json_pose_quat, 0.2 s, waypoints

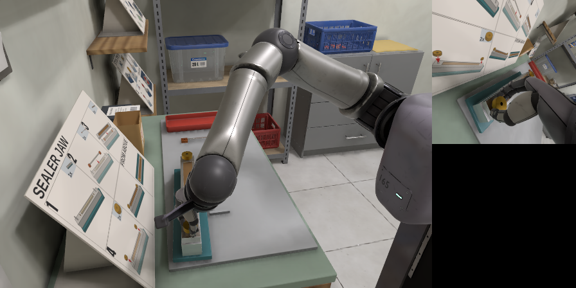R 511 -46 90, -1 0 -100, 27 -96 0, 23, tips 12 20 104, 20 55 105, 5 56 105, -9 36 47. Base. Camera 525 413 544, -13 -85 -51, -99 16 -1
{"arm": {"position": [0.511, -0.046, 0.090], "rotation": [0.001, -0.991, -0.137, 0.003], "gripper": 0.023, "thumb": [0.012, 0.020, 0.104], "index": [0.020, 0.055, 0.105], "middle": [0.005, 0.056, 0.105], "ring": [-0.009, 0.036, 0.047]}, "base": [0.000, 0.000, 0.000]}

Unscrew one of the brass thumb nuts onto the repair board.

{"arm": {"position": [0.510, -0.045, 0.091], "rotation": [0.001, -0.884, -0.467, 0.004], "gripper": 0.006, "thumb": [0.012, 0.037, 0.100], "index": [0.019, 0.049, 0.103], "middle": [0.005, 0.047, 0.102], "ring": [-0.009, 0.035, 0.047]}, "base": [0.000, 0.000, -0.001]}
